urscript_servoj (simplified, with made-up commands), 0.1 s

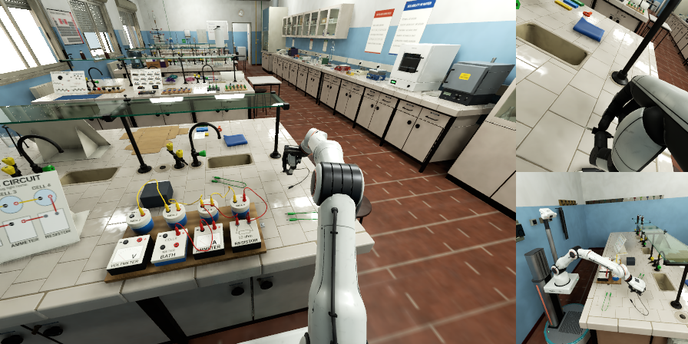R joints 20 46 61 16 51 -46, 839 -167 985, 0 18 -98, 100 0 0, 0, tips 25 51 154, 26 77 157, 9 64 89, -14 61 79, -32 59 72. Torso joints 516. Base. Camera 29 139 1599, 80 -15 -59, -18 -98 0
servoj([0.3483, 0.8050, 1.0647, 0.2803, 0.8861, -0.7992])
rq_move(255)
set_thumb([0.025, 0.051, 0.154])
set_index([0.026, 0.077, 0.157])
set_middle([0.009, 0.064, 0.089])
set_ring([-0.014, 0.061, 0.079])
set_little([-0.032, 0.059, 0.072])
set_torso([0.516])
set_base([0.000, 0.000, 0.0000])

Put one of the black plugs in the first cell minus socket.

servoj([0.2977, 0.7069, 1.0620, 0.0809, 0.8900, -0.7500])
rq_move(254)
set_thumb([0.025, 0.058, 0.151])
set_index([0.027, 0.070, 0.153])
set_ring([-0.014, 0.062, 0.079])
set_little([-0.031, 0.059, 0.072])
set_base([0.000, 0.000, -0.0001])
